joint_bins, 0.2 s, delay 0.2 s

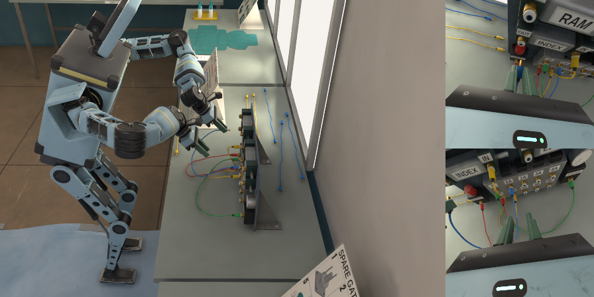R joints 128 50 -117 130 46 -69 93, 504 -214 200, 64 -1 -77, -1 -100 0, 26. L joints 124 2 -112 90 60 -70 99, 578 -47 197, 65 0 -76, 0 -100 0, 12. Torso joints 446. Base. Camera 546 -1534 1218, 2 80 -61, 100 -1 1

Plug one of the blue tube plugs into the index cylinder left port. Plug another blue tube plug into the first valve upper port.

128 128 128 128 128 128 128 60 127 129 129 120 129 132 120 0 128 128 128 128
